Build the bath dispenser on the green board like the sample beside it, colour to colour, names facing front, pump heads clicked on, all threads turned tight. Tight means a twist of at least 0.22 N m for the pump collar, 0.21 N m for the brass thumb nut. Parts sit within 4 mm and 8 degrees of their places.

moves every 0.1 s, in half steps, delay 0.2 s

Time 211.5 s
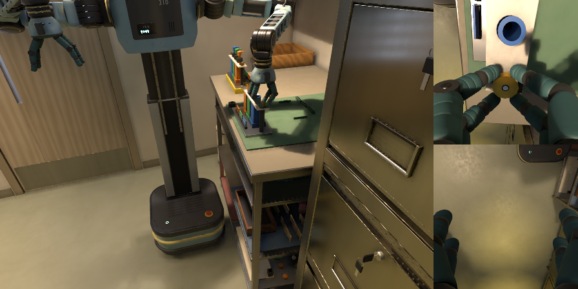C531 R369550465500600500597500522112t519434631i519566631m481566631r481434631e312519510 L535601484501600500598499520009t519512631i519487631m481487631r481512631e562530554

L499500501500636500500t500496498i500507497m500506497r500493496
L499500501500640500500t500493497i500512494m500511495r500487494
L500500503500640500500t500492497i500514494m500512495r500486494
L500498503500640500500i500511495
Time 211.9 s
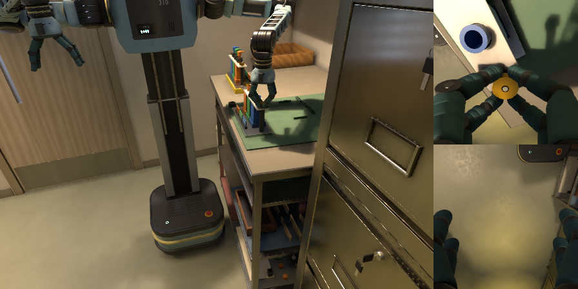C531 R369550465500600500597500522112t519434631i519566631m481566631r481434631e312519510 L535601484501600500590499457002t519509630i519490630m481491629r481508630e562530554

L500498503500640500500
L500498503500642500500t499495498i500510496
L500498503500642500500
L500498503500642500500
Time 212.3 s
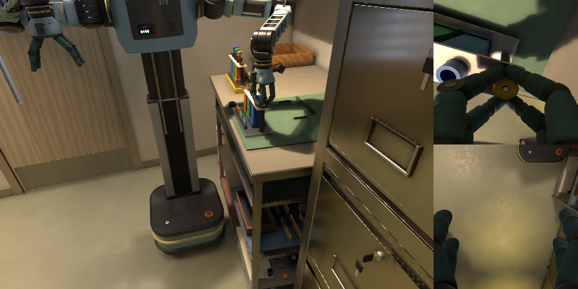C531 R369550465500600500597500522112t519434631i519566631m481566631r481434631e312519510 L535602484500600500532500405000t519506629i519492629m481493629r481506629e562530554

L500498503500640500500
L500498503500640500500m500508497r500490496
L500498503500640500500t500496499i500508497m500507497r500491496
L500498503500642500500i500507497
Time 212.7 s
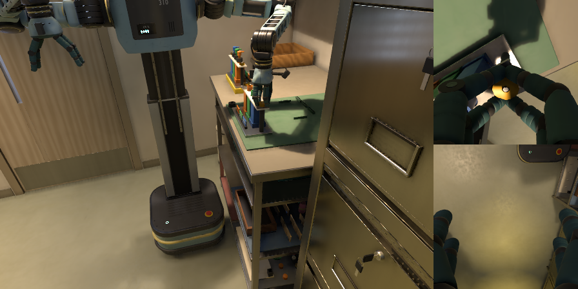C531 R369550465500600500597500522112t519434631i519566631m481566631r481434631e312519510 L535602484500600500454500411000t519506629i519493629m481493629r481506630e562530554

L500498503499642501500t500497499m500506498r500492497
L500498503499640501500t499498499i500505498m500505498r500494497
L500500503500640500500t499499500i500503499m500503500r500496499
L500500503500640500500t499500500i500502500m500501500r500497499
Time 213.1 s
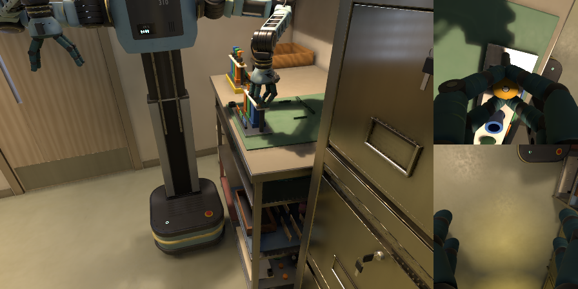C531 R369550465500600500597500522112t519434631i519566631m481566631r481434631e312519510 L535602484499600500404499471000t519506630i519493630m481493629r481507630e562530554

L500500503500642500500t500501500i500501499r500498499e500496492
L500500503500642500500i500501500m500500499r500499500
L500500503500640500500t500501500i500501500m500499500
L500500503500640500500r500499500
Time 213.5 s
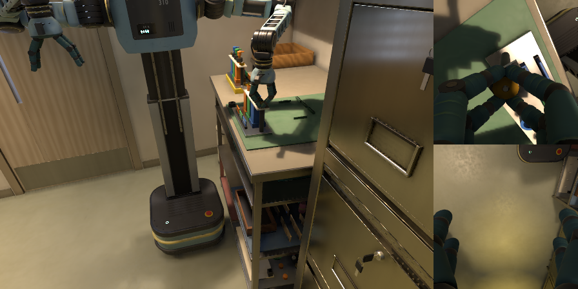C531 R369550465500600500597500522112t519434631i519566631m481566631r481434631e312519510 L535602484500600500413499549000t519507630i519492630m481492630r481507630e562530554

L500500503500640500500t499500500i500502499m500501500r500498499
L499500501500642500500
L499500501500634500500
L500500503500596500500
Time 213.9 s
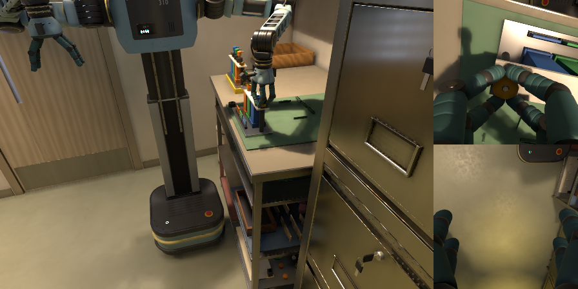C531 R369550465500600500597500522112t519434631i519566631m481566631r481434631e312519510 L535602484500600500474500597000t519507630i519491630m481492630r481508630e562529554

L500500503500552500500
hold
Li500503499r500498499
Lm500502499
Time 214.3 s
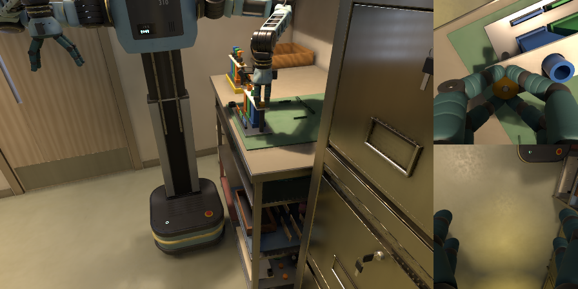C531 R369550465500600500597500522112t519434631i519566631m481566631r481434631e312519510 L535602484500600500525500597000t519507630i519491630m481492630r481508630e562529554

hold
Li500502499m500501499r500499499
L499500501t500504500i500497500m500497500r500503500
L500496500t500509501i500492501m500492501r500508501
L500492500t500510501i500491501m500491501r500510501
L499490501500478500500t500509501i500491501m500491501r500510501
L499492501500436500500t500504501i500496501m500495501r500505501
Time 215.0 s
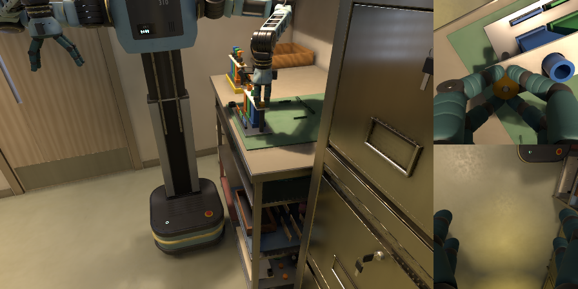C531 R369550465500600500597500522112t519434631i519566631m481566631r481434631e312519510 L535602484500600500526499597004t519510630i519490630m481490630r481510630e562529554

L500496503500396500500i500498500r500502500
L500498503500370500500t500499500
L500500503500362500500
L500498503500360500500m500501500
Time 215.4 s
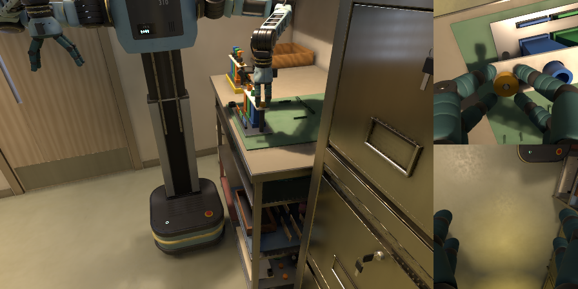C531 R369550465500600500597500522112t519434631i519566631m481566631r481434631e312519510 L535600484500600501499499600020t519518631i519482631m481482631r481518631e562529554

L499498501500362500500
L499498501500362500500
L499500501500362500500
L501500501499360499500
